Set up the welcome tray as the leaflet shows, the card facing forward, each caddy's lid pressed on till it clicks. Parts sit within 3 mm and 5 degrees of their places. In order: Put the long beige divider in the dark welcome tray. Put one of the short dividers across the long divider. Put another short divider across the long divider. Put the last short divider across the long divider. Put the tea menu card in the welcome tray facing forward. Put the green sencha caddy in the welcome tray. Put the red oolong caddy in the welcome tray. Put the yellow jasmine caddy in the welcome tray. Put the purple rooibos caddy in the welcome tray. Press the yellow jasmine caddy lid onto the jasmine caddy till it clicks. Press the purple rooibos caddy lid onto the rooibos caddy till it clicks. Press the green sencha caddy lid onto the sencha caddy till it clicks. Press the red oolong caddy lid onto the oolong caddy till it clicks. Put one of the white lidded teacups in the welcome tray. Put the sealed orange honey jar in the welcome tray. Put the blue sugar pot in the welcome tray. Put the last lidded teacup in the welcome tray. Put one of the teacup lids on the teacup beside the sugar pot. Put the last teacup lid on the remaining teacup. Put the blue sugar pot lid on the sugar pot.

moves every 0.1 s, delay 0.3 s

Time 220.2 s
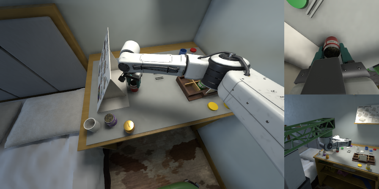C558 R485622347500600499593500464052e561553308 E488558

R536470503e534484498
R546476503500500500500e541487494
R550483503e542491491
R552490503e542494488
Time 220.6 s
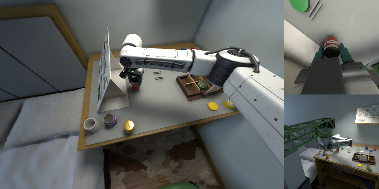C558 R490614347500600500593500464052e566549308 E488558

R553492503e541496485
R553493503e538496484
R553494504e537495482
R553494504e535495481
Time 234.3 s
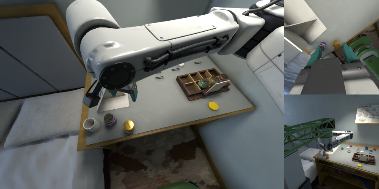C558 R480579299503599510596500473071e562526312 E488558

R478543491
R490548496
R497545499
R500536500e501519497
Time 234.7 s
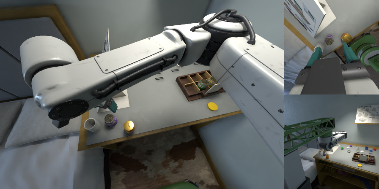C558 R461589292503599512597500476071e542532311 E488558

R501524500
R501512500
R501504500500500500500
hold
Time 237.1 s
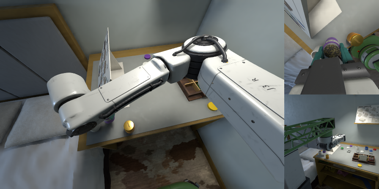C558 R458603290502599512597501477053e538542310 E488558

R538471516e539484503
R545483519500502499500e548489502
R548492521
R550498521499502500500
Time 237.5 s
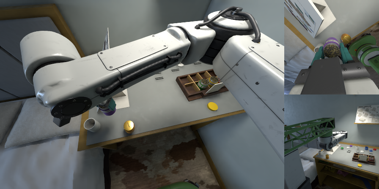C558 R466584294502599512597501476053e545530312 E488558

R550501521
R550506521500501499500e552503487
R549507521500502499500e549501485
R549507521e549504481
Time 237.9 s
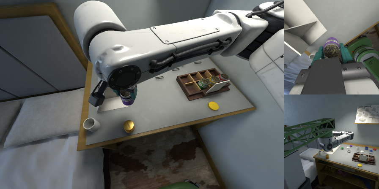C558 R487579303502599511596501474053e567527311 E488558

R550508520500501500500e549507478
R549506521501502500500e546505476
R549509521e541507475
R549507521500502499500e539502474
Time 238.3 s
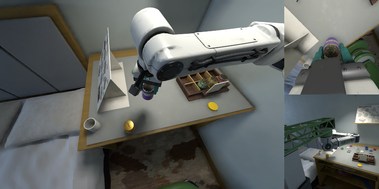C558 R508584313503599511596500472053e589532305 E488558

R549508520e536503473
R549508521500502500500e533504472
R549508521e530504472
R549508521500502500500e525504474
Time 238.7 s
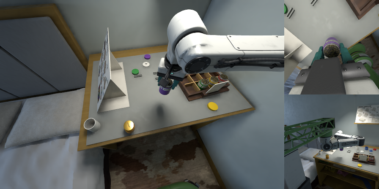C558 R529587322504599511595500469053e608532294 E488558

R549507521e521502476
R549507521501501499500e519502477
R549509520501502499500e517504478
R547512520500502500500e513504482
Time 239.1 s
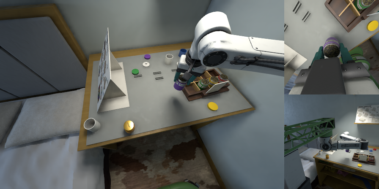C558 R550591331503599511594500467053e621535283 E488558

R541519517e509508486
R533525514500501500500e506512489
R519525508e502513494
R507520503e500511497
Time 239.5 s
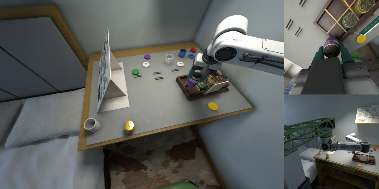C558 R571596341504599511594500465053e629536273 E488558

R500511500
R500503500
hold
hold
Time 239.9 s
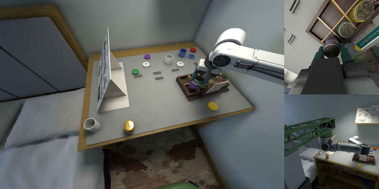C558 R578606344504599511593500464053e630541271 E488558

R500509499
R501518499
R501522500
R500521500
R499517500
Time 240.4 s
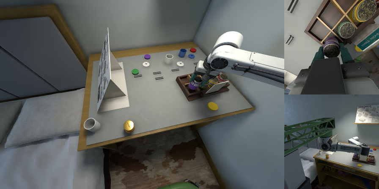C558 R578609343504599511593500464053e630542270 E488558

R500512500501500500510
R500506500501500500508e500501500
R500502500500500500500
hold
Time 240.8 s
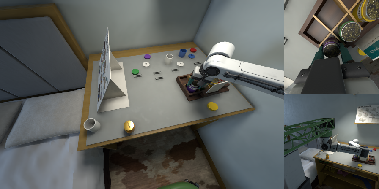C558 R578617344504599511593500464053e628548270 E488558

hold
hold
hold
hold
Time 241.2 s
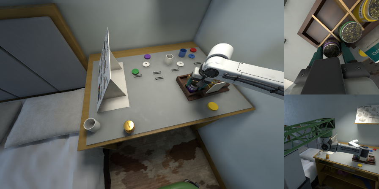C558 R578618344504599511593500464061e628548270 E488558

R500487499
R500475497
R501472485499499500500
R503477470498497501511e515486480
R509489459497496501500e518490471
R515501455496496501500e519496464
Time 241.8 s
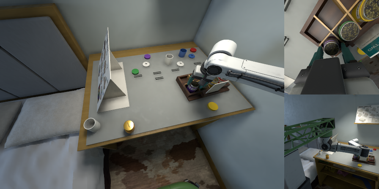C558 R578613343504599511593500464061e629546270 E488558

R524507459496496502500e518499460
R533508466496496502500
R540511475496496501500
R542514483496496501500
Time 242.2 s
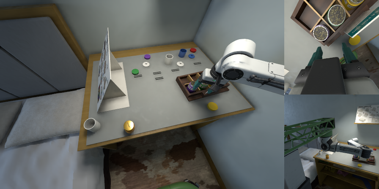C558 R582608327503600508595500469071e637542258 E488558

R537521491496497501500
R527526496497498500500
R515524499
R505518499e499507498
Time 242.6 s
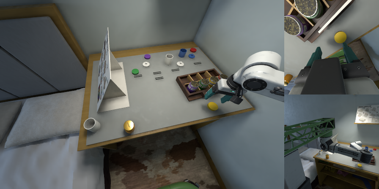C558 R598613316500600502597501475072e642542242 E488558

R500510499
hold
R500500500
hold
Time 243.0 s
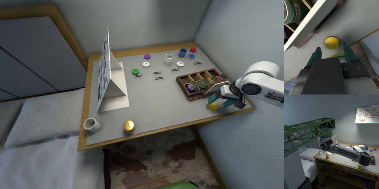C558 R606623315500600500597500477072e642546240 E488558

R500501500
R500509500
R500518501500500500468
R500519501
R501515500
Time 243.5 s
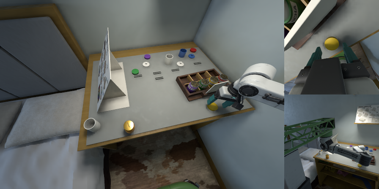C558 R606624315500600500597500477072e642546240 E488558

R500509499
hold
hold
hold
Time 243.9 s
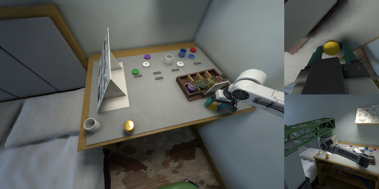C558 R606632316500600500597500477065e641551240 E488558

hold
hold
R500487500
R500473500
R501459500e506474500
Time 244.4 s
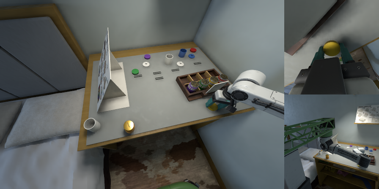C558 R606632316500600500597500477054e641551240 E488558

R501451501e507468499
R501447504e505467502
R501449510500501500500e502469508
R503456522500502500500
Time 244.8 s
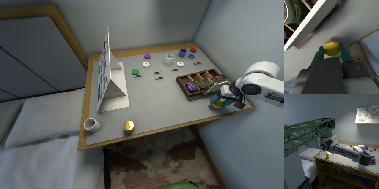C558 R606619316500600500597500477053e642545240 E488558

R506466534499503501500
R508479544499504500500
R509491550500505500500
R509500552501505500500e483500541
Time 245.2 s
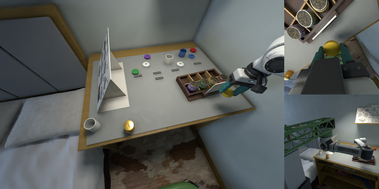C558 R607599322500600500597500475053e643532243 E488558

R509507550501505500500e481501540
R507520540501504499500
R505530527501503499500
R503530514
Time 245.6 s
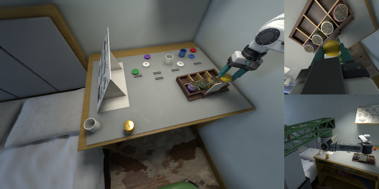C558 R610595344499600499595501468053e637530260 E488558

R501523504
R501513500
hold
hold
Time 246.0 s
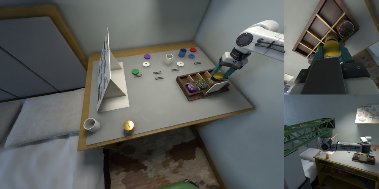C558 R612606354500600500594500465053e631536270 E488558

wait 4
R500504500
R500508500
R500509500
R499507500
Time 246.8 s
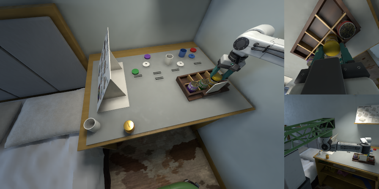C558 R612608354500600500594500465053e631538270 E488558

R499506500
R500507500
R500507500
R500506500
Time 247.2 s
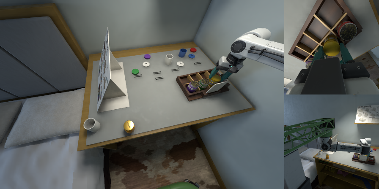C558 R612612354500600500594500465053e630540271 E488558

R500508500
R500509500e499501501
R500509500
R500508500
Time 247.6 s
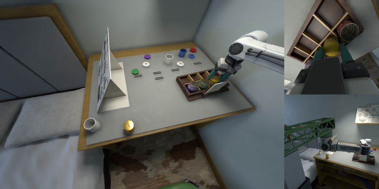C558 R612614354500600500594500465053e630541271 E488558

R500504500
R500499500
R500496500
R500495500
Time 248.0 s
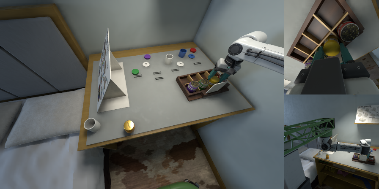C558 R612614354500600500594500465053e630541271 E488558

hold
hold
hold
R500500499
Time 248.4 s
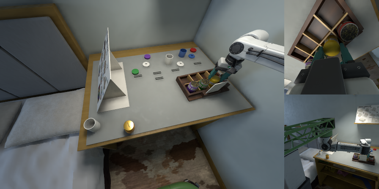C558 R612613354500600500594500465053e630540271 E488558

R500501499
R500502499
R500503499500500500510
R500502499500500500508
hold
R500500500
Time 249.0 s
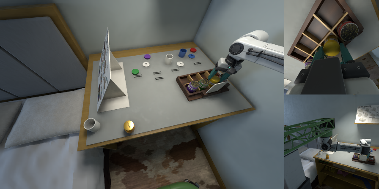C558 R612613354500600500594500465053e630540271 E488558

hold
hold
hold
hold
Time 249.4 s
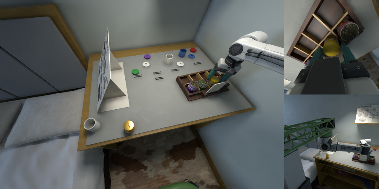C558 R612614354500600500594500465063e630541270 E488558

R496487501
R490476503500500500510
R474479509e493487514
R458491513
R450499516
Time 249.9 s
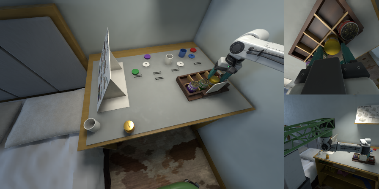C558 R611610354500600500594500465061e630540271 E488558

R449503516
R449505516e475503528
R449505516e474502526
R449505516e471503527
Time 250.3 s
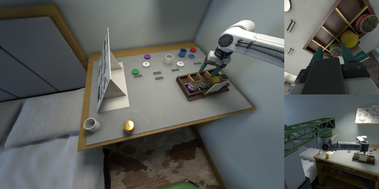C558 R593607360500600500594500465061e625537278 E488558

R449505516e468505527
R449505516e467505524
R450506516e465504523
R450506517
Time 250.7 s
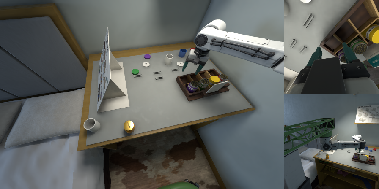C558 R571609366500600500594500465072e613539290 E488558

R450507516
R454512514
R462518512
R476520508e473509509
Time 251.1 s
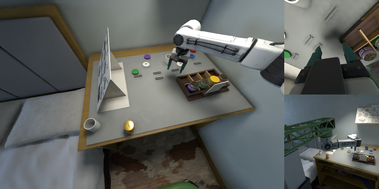C558 R549612373500600500594500465071e597541300 E488558

R488517504e485507504
R496510501e495504501
hold
hold
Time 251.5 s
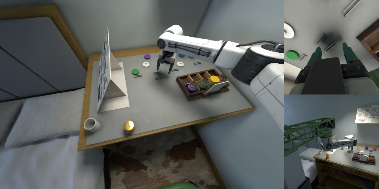C558 R535620377500600500593500465071e581545306 E488558

hold
hold
B502500500
B507501500
B511503500
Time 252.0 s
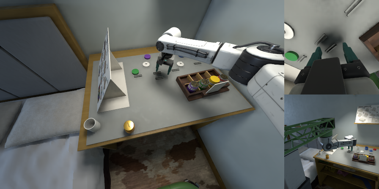C558 R534621377500600500594500465071e580546306 E488558

B515503500
B520504500
B524505500
B527505500
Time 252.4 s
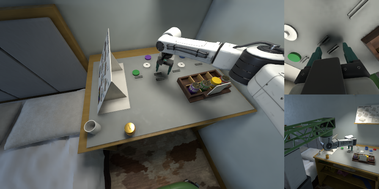C558 R534621377500600500594500465071e581546305 E488558

B530506500
B532507500
B534507500
B535507500
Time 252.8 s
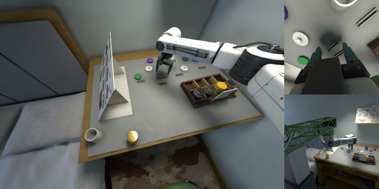C558 R534621378500600500594500465071e581546305 E488558

B536507500
B536507500
B535507500
B534507500
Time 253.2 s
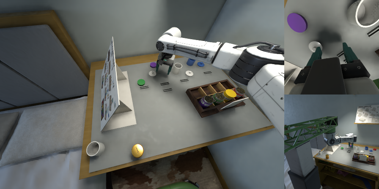C558 R534621377500600500594500465071e581546304 E488558

B531506500
B529506500
B526505500
B522504500
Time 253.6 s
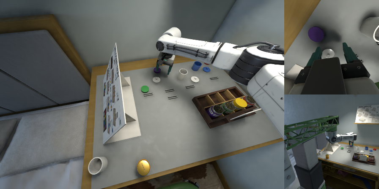C558 R534621377500600500594500465071e581546304 E488558

B518504500
B514503500
B510502500
B505501500
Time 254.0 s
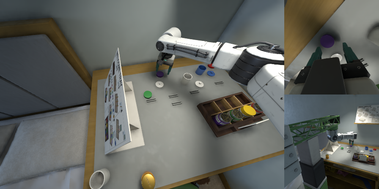C558 R534621377500600500594500465071e580546305 E488558

hold
hold
hold
R500500500
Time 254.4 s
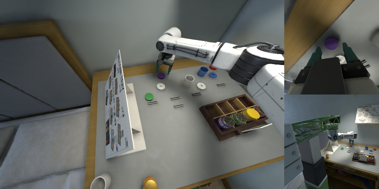C558 R534621377500600500594500465071e580546306 E488558

R500504499
R500508499
R500506499
hold
hold
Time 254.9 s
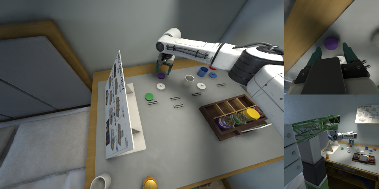C558 R534623377500600500594500465071e580546306 E488558

R498509499
R497518498500500500468
R497521498
R499516500
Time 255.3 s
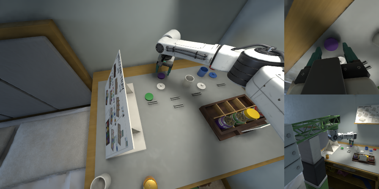C558 R534624377500600500594500465071e580547306 E488558

R500509500
hold
hold
hold
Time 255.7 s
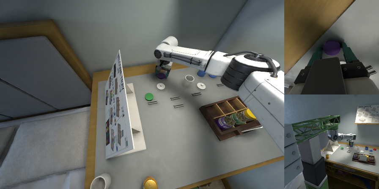C558 R533632377500600500594500465064e577552305 E488558

hold
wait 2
R502487497
R506474492e520484498
R515469480e536482492
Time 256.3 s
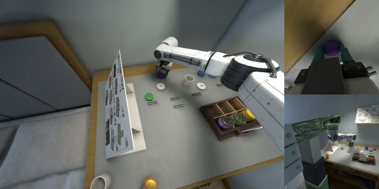C558 R534632377500600500594500465053e577552305 E488558

R523473468e548485484
R530479461
R532484458
R532488457e546495470
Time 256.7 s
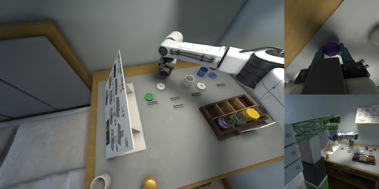C558 R538622371500600501594501465053e586548304 E488558

R532489457e543493468
R533489457e541492466
R533489457e538493464
R533490457e535493462
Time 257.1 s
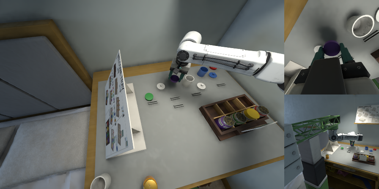C558 R552616354500600501594501465053e608544293 E488558

R532489457e533493459
R532489457e531491457
R533489457e528491455
R533489458e526490452
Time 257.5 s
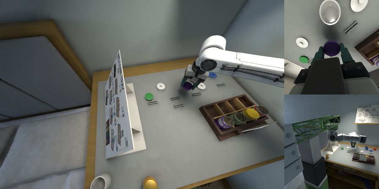C558 R566611335500600501594500465053e625541277 E488558

R533489458e523488450
R532490457
R532490457
R532490457
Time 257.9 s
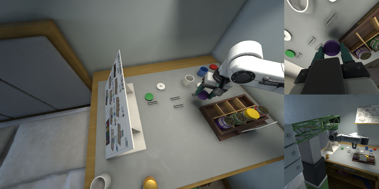C558 R580606317500600501594501465053e638537257 E488558

R532493458
R530502462e504493448
R525512468
R515517481
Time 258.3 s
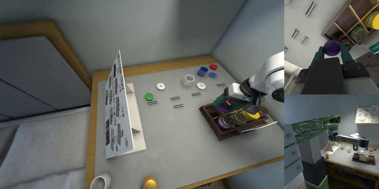C558 R595601299500600501594501465053e645532234 E488558

R505518493
R500512499
hold
hold
